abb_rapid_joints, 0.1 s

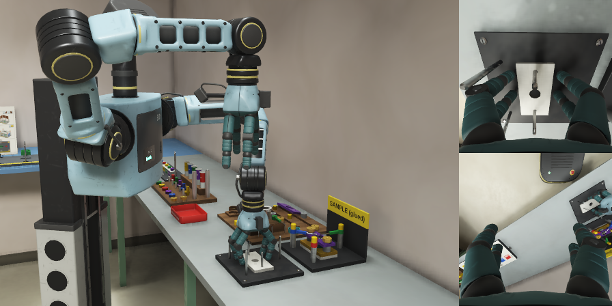R joints -10 132 31 109 -45 91 125, 389 -272 381, 0 0 -100, 0 100 0, 112, tips 19 -66 131, 19 66 131, -19 66 131, -19 -66 131. L joints 98 23 -125 111 -95 58 119, 377 66 27, 1 0 -100, 85 53 0, 63, tips 19 40 131, 19 -39 131, -19 -39 131, -19 39 131. Torso joints 662. Base. Camera 509 -1156 566, -16 97 -20, 99 16 1
T_ROB_R: MoveAbsJ [-9.5,132.4,31.5,108.9,-45.0,90.6,124.9], vmax, fine, tool0;
T_ROB_R: g_MoveTo 111.7;
T_ROB_R: Set_thumb [18.6,-65.8,131.2];
T_ROB_R: Set_index [18.6,65.7,131.2];
T_ROB_R: Set_middle [-18.6,65.7,131.2];
T_ROB_R: Set_ring [-18.6,-65.7,131.2];
T_ROB_L: MoveAbsJ [98.2,23.1,-124.8,111.0,-94.9,57.6,119.3], vmax, fine, tool0;
T_ROB_L: g_MoveTo 62.6;
T_ROB_L: Set_thumb [18.6,39.7,130.7];
T_ROB_L: Set_index [18.6,-39.1,130.8];
T_ROB_L: Set_middle [-18.6,-39.1,130.9];
T_ROB_L: Set_ring [-18.6,39.1,131.2];
Set_torso [661.8];
Set_base [0.0,0.0,0.0];

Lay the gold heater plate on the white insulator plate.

T_ROB_L: g_MoveTo 66.1;
T_ROB_L: Set_thumb [18.5,41.1,130.7];
T_ROB_L: Set_index [18.6,-41.8,130.8];
T_ROB_L: Set_middle [-18.6,-41.8,130.8];
T_ROB_L: Set_ring [-18.6,41.1,131.2];
Set_base [-0.3,0.1,0.0];
